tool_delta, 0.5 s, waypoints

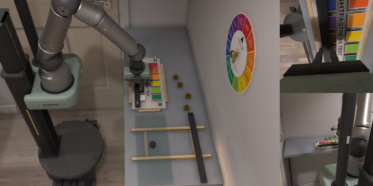R -15 1066 961, 0 100 0, 100 0 4, 24. Base. Camera 1103, 0 75 66, 100 0 0

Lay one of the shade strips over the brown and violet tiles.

R500500500500500500512 B500500500
